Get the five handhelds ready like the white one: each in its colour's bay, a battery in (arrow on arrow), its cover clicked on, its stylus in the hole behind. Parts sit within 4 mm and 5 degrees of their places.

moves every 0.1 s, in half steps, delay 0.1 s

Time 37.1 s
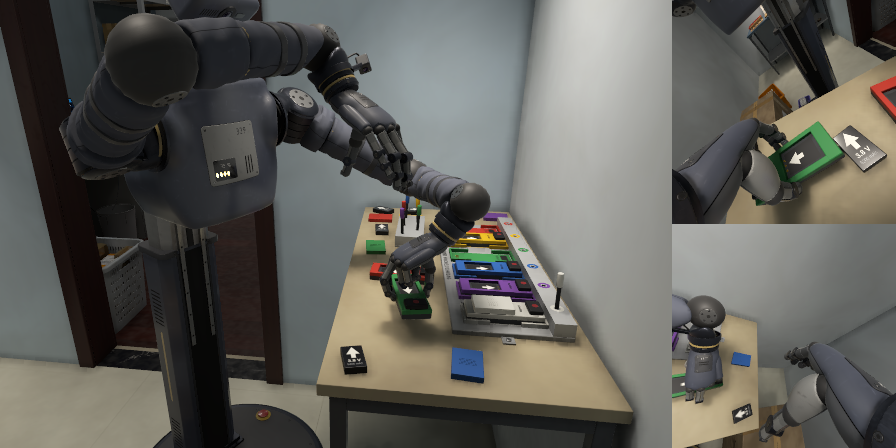C520 R515546436500600501578500437096t515488623i521606624m504606625r487607622l472604602e450501385 L537615466499600500599501511052t515490625i523423626m506423625r490457556l478458551e546574537

L555500610499442504500
L563500610499440504500
L572500610497440505500
L584500610497442503500
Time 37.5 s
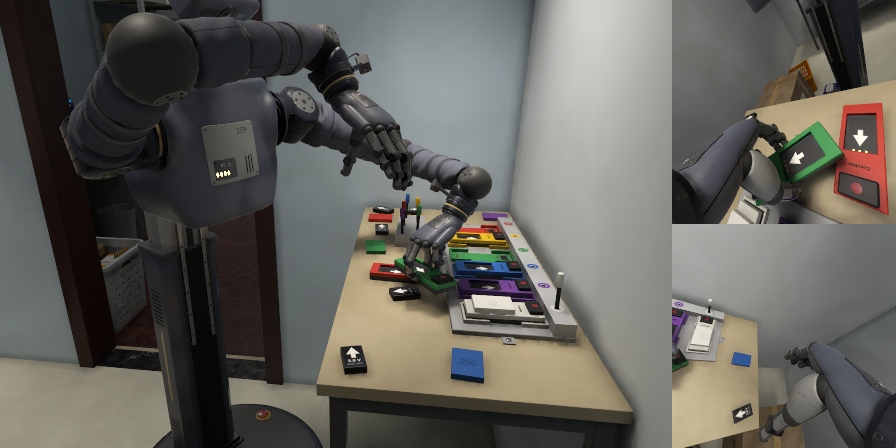C520 R515546437500600500578500437096t515488623i521606624m504606625r487607622l472604602e450501385 L550614490496600497584505554052t515490625i523423626m506423625r490457556l478458551e541565568

L595502607499442502500
L607502604499442502500
L613500603497442503500
L614500598496444501500
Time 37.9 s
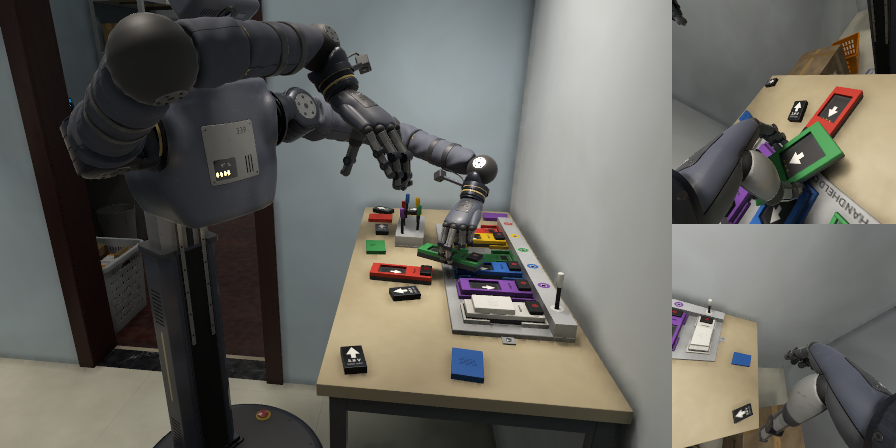C520 R515546437500600500578500437096t515488623i521606624m504606625r487607622l472604602e450501385 L572614513495600493553509585052t515490625i523423626m506423625r490457556l478458551e533552585

L608502591498448500500
L584502575498458500500e500490502
L558502552500470498500
L531508528500484498500
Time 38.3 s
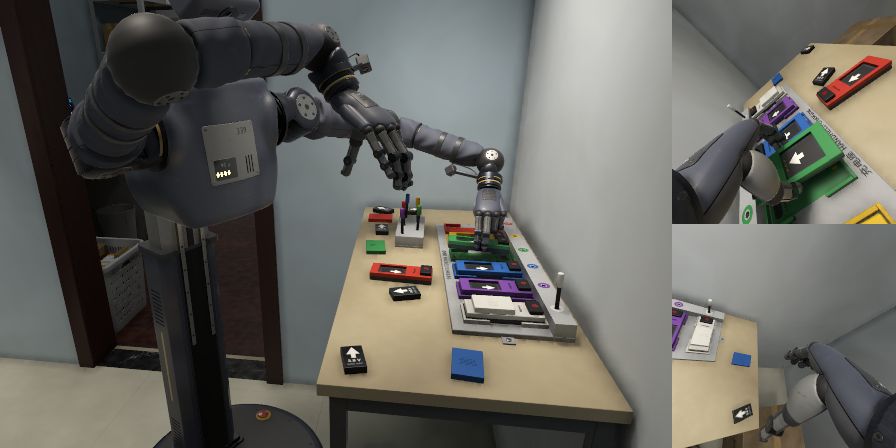C520 R515546437500600500578500437096t515488623i521606624m504606625r487607622l472604602e450501385 L594614533498599489517511598052t515490625i523423626m506423625r490457556l478458551e532548588

L510514508500494500500
L500516500502498500500
L500512500
hold
